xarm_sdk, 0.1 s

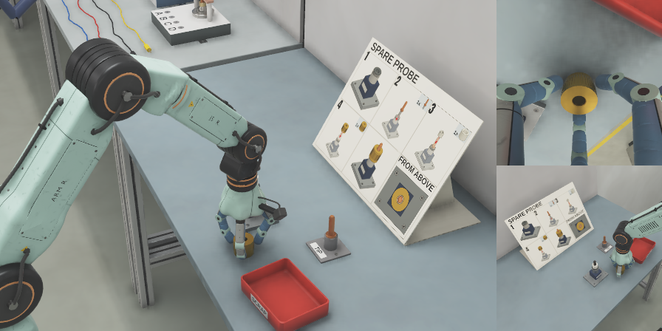R 406 222 24, 0 0 -100, -97 -22 0, 46, tips 0 -31 146, 27 15 146, -27 16 146. Camera 201 -1008 1066, 14 81 -56, 98 -19 -2
arm.set_servo_cartesian([406.2, 222.2, 24.1, -180.0, 0.1, -77.1])
arm.set_gripper_position(275)
arm.move_thumb(0.0, -31.0, 145.9)
arm.move_index(27.2, 14.9, 146.3)
arm.move_middle(-26.8, 15.6, 146.1)

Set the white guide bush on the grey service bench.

arm.set_servo_cartesian([406.3, 222.2, 39.5, -180.0, 0.1, -77.1])
arm.set_gripper_position(293)
arm.move_thumb(0.0, -31.8, 145.9)
arm.move_index(28.5, 16.2, 146.3)
arm.move_middle(-28.1, 16.3, 146.0)
